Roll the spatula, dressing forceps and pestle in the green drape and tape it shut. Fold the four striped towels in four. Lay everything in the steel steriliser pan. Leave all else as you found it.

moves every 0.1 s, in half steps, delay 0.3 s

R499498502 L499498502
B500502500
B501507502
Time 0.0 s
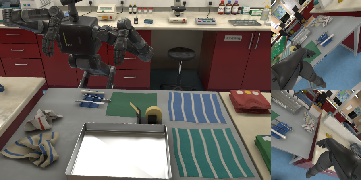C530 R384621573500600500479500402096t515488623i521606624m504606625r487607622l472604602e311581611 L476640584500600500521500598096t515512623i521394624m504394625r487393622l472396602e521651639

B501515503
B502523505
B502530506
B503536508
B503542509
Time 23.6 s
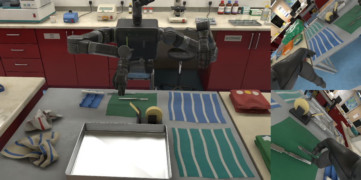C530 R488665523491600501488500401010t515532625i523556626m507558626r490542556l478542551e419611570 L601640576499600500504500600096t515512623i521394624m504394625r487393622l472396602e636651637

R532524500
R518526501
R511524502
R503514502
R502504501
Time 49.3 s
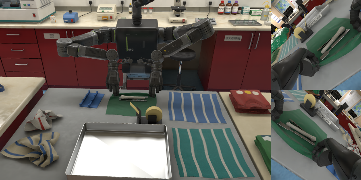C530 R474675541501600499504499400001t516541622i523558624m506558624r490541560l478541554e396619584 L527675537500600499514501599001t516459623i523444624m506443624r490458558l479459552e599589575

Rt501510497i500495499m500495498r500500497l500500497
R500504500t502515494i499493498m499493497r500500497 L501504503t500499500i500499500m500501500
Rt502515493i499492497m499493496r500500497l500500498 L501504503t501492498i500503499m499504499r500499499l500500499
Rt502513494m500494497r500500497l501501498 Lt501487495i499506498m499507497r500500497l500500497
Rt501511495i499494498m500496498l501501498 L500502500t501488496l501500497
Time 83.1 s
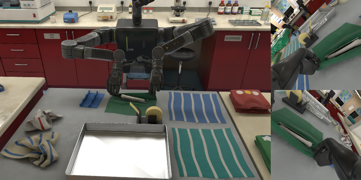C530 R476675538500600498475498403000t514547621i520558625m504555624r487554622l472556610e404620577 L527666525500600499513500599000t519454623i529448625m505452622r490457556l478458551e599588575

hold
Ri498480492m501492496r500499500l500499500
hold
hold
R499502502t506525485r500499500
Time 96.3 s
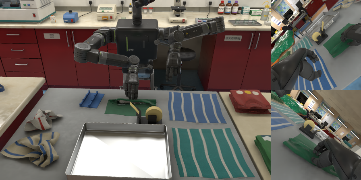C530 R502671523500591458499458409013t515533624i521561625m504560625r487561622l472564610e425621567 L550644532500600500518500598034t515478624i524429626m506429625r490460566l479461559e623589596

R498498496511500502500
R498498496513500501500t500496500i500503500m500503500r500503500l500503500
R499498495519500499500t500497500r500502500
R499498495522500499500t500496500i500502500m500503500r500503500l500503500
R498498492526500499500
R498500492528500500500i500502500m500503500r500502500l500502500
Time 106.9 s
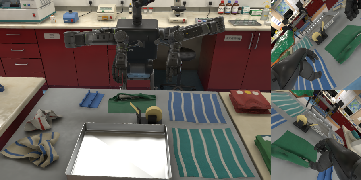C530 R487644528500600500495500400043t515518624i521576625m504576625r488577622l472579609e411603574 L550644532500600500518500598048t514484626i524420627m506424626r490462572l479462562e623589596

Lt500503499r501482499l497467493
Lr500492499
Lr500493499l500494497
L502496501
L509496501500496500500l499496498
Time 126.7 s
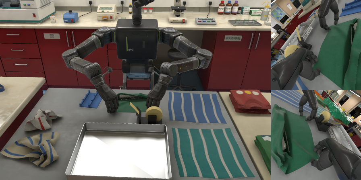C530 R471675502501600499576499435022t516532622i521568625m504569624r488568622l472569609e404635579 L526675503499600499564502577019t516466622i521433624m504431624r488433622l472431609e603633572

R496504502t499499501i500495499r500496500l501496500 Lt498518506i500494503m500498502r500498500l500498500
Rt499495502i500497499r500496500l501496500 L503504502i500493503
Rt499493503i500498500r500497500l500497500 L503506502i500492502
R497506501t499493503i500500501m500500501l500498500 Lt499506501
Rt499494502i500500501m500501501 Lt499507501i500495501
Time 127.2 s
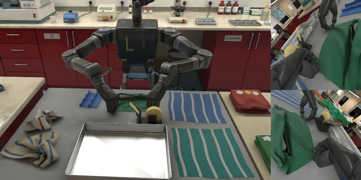C530 R471675502501600499576498435004t516544620i521562624m504563624r488562622l472564609e404635579 L526675503498600499564502577015t516466623i521437625m504434625r488435622l472433609e603633572

R497508501m500500501r500498500l500498500
Lt499508502
Rt500497501r500499500l500499500 L502506501t499501501i500502500m500501500r500505500l500505500
R496508502t500495501i500502500m500501500r500503500l500503500 Lt500495499i500505499m500502499r500507500l500506500
Rt500493502i500503501m500502501r500506500l500506500 Lt500490498i500508498m500504499l501506500
R496506502i500503501r500506500l500506500 Lt500492498
Rt500494502i500501501m500500501r500502500l500502500 Lt501490497i500507498m500503499r500502500
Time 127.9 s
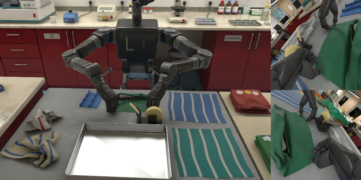C530 R471675502502600499576498435011t515536623i521561625m504562625r488558622l472560609e404635579 L526675503498600499564502577023t516470624i521432626m504434625r488434622l472432609e603633572

L502504504t501492497i500507498m500503499l500502500
Rt500500501i500499500r500495500l500495500 Lt501489496i499509498m500504499r500502500
Rt500507498i500495498m500498499r500494500l500494500 L502504504
R499498502500500500500t501512496i500492497m500496498 L499498502500500500500t498512504i500495501m500497501r500499500l500498500
Rt501513496i500492498r500497500 Lt499505502i500499500m500499501r500501500l500501500
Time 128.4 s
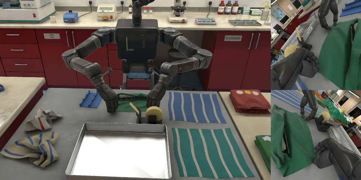C530 R471675502501600499576498435016t515533624i521564626m504563625r488564622l472566609e404635579 L526675503498600499564502577003t517457621i521440624m504439624r488440622l473438609e603633572

Ri500496499m500497499 Lt500495499i500503499m500502500r500502500l500502500
Rt500503499 Lt502486495i500507498m500504499
R501496503t500502499m500499500r500499500l500499500 L501498503t501489496i500505499
Rt500499500i500499500l500498500 Lt499514504i500494502m500497501r500495500l500495500
Rt500496502i500501501m500500501 Li500494503m500496502
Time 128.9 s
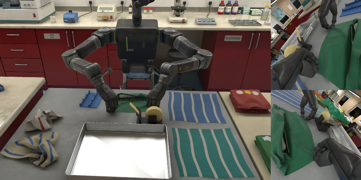C530 R471675502501600499576498435000t516545621i521556623m504560624r488557622l472560609e404635579 L526675503498600499564502577001t516458621i521443623m504440624r488442622l472440609e603633572

Rt500495502i500502501m500501501 Li500493503
Rt500495502r500499500
Rt499490502i500504501m500502501r500506500l500506500 Lt500503501i500495501
Rt499492502r500506500
hold
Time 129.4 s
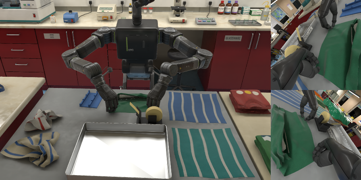C530 R471675502501600499576498435002t516542622i521557624m504559624r488556622l472558609e404635579 L526675503498600499564502577012t515466624i521440626m504439625r488438622l472436609e603633572

Li501498500
Lt500501500
Rt500499500
Li500500499
Rt500505500i500496500m500495500r500494500l501494500 Lt500495500i500506500m500505500r500506500l500505500
Rt500504500 L501500503
R501496503t501512496i500494498m500496498r500494500l500494500 L501498503500502500500t501487496i499507498m500503499l500505500
R501494503t503524490i499488495m500494497r500495500l500495500 L501496503t503474490i499514495m500507497r500505499l500506500
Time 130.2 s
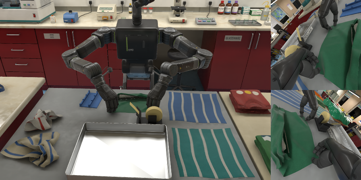C530 R471675502501600499576498435013t515533624i521561625m504561625r488562622l472564609e404635579 L526675503498600499564502577015t515468624i522437626m504439625r488438622l472436609e603633572

R501492503498500499500t502519493i499491497r500497500l500498500 L498492503497502501500t502480492i499510496m500505498r500503500l500504500
R502490504t501503499i500498499m500501500r500502500l500502500 L497488505497502501500t501497499i500503499m500500499r499499500l500499500
R501490505t500487503i500506501m500509502r500508499l501507500 L499488506498504499500t500513503i500494500m500492501r500491500l500492500
R501492505t500483504i500508501m500510502l501508500 L499490506500504500500t500517504i500492501m500490502r500490500
R501494505i500507501m500506501r500507500l500507500 L499492506500504500500t500513503i500494501m500494502r500494500l501494500
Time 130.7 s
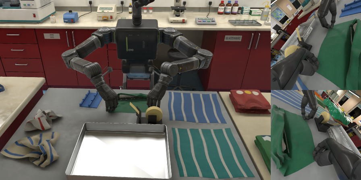C530 R471674502501600499576498435000t515547621i521555624m504553623r488554622l472555610e404635579 L526674503498600499565502576000t515452621i521444625m504446624r488446622l472444609e604633572

R502494504498500499500t500489501i500507500m500506500r500508500l500507500 L496494507499504502500t500511501i500493501m500493501r500494500l501492500
R504496505t500495500i500504500m500504500r500505500 L495494509t500505500i500496500m500496500r500496500l500495500
R503498506t500493500i500506500m500506500r500507500l500507500 L495498509500502500500t500508500i500493500m500493500r500493500l500493500
R505498507t500497500i500503500m500503500r500503500l500504500 L496498511t500503500i500498500m500498500r500498500l500498500
R505498507t500493500i500506500m500506500r500506500l500507500 L493498512t500507500i500494500m500494500r500494500l500493500
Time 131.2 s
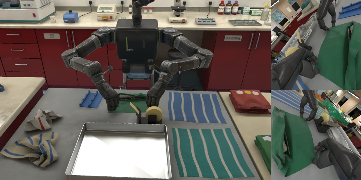C530 R472673503502600498576497435019t515530625i521564625m504564625r488564621l473566610e404635579 L525672504498600498567503574018t515469625i521436625m504436626r488436622l473434609e604632572

R507498508t500496500i500504500m500504500r500503500l500504500 L493498512t500503500i500497500m500497500r500497500l500497500
R507498508t500493500i500506500m500507500r500506500l500506500 L494500510t500507500i500493500m500493500r500493500l500493500
R506498506t500496500i500503500m500504500l500503500 L495500509t500503500i500497500m500497500r500497500l500497500
R504498505t500495500i500505500m500505500r500506500l500505500 L496500507t500506500i500494500m500494500r500494500l500494500
R502502504t500496500 L499504506t500503500i500497500m500497500r500497500l500497500
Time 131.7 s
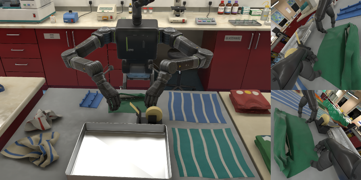C530 R473673504502600497576497435036t515522624i521572625m504572625r488573621l473575610e403635580 L524672507498600498568503573035t515478624i521428625m504428626r488428622l472426610e604632572

R501510503t500496500i500504500m500503500r500503500l500504500 L500514504t500505500i500496500m500496500r500496500l500496500
R499512502t500498500 L501516503t500503500
hold
R501500503
hold
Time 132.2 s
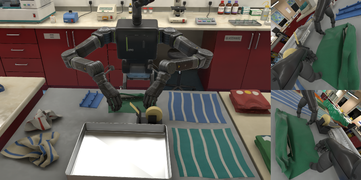C530 R474674505502600497576497435050t515514624i521579625m504579625r488580621l473582610e403636580 L523674508498600498568503573049t515485624i521421626m504421626r487421622l472418610e604633573

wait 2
Rt501499500 Lt500501500
R500500500
R500504500 L502506501t500502500
hold
R501506503
L499508502
R501508503
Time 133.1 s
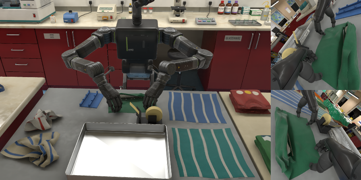C530 R474675505502600497576497435051t515514624i521580625m504580625r488580621l473583610e404636580 L523675508498600498568503573051t515486624i521420626m504420626r487420622l472418610e604633573

Rt501502500i500499500r500496500l500497499 Lt500498501i500501500m500501500r500505500l500504499
Rt501509500i500496500m500498500r500495500l500494499 Lt501492500i500504500m500503500r500506500l500506499
R500508500t502516498i500492499m500496499l500495500 Lt501485498i499508499m500504499l500505500
Rt502521497i500490499m500494499r500497500l500497500 Lt501481497i499509499m500505499r500503500l500503500
Rt501514497m500495499r500496500l500496500 Lt501488498i500506499m500505499r500504500l500504500
Rt499490502i500504501m500500501r500502500l500502500 L500506500t500509502i501496501m500500501r500498500l500498500
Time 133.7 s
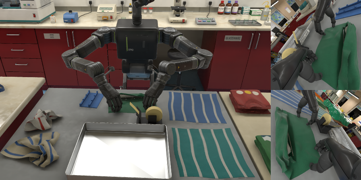C530 R474675505502600498576497435049t514514624i521578625m504579625r488577621l473579609e404636580 L523675508498600498568503574049t515486624i521422626m504421626r487424622l472422609e604633572

R501504503t499486503i500505501m500500501r500501500l500501500 Lt499512503i501496501m500500501r500499500l500498500
R501506503t499485503i500505501m500500501 Lt499513503i500496501r500498500
Rt500495501i500500501m500500501r500496500l500496500 L501508503t500504501i500501500r500504500l500504500
Rt501503500i500497500m500499500r500494500l500495500 Lt500503501i500502500m500502500r500502500l500502500
R499510502t501511498i500492499m500497499l500495500 Lt500501500i500501500m500501500r500504500l500504500
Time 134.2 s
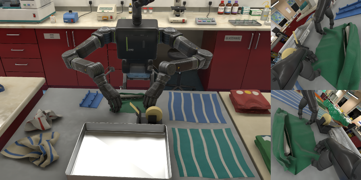C530 R474675505502600497576496435033t515526623i521574625m504575625r488575621l472577609e404636579 L523675507498600498568503573033t515474623i521426625m504425625r487426622l472423609e604634572

Rt502520495i500488497m500494498r500497500 L500510500t500495499i500504499m500502499r500504500l500504500
Rt502521494i500489497m500494498r500498500l500498500 Lt501487498i500507499m500504499
R500506500t501511497m500495499r500497500l500497500 L500508500t502480495i499510498m500505499
Rt500499502i500499501m500498501r500496500l500496500 Li499508498m500505499r500502500l501502500
R498504503t499492504i500502502l500496500 Lt499513503i500496501m500499501r500498500l501498500
